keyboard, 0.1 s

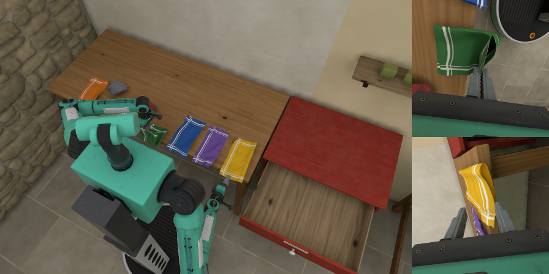R 66 1558 662, 44 31 84, -14 95 -28, 49. L -391 1469 956, -5 99 -11, -46 -12 -88, 2. Base. Camera 2385, -3 85 52, 100 4 0

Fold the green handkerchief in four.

L> d5 f5 w10 k3 j2 x2
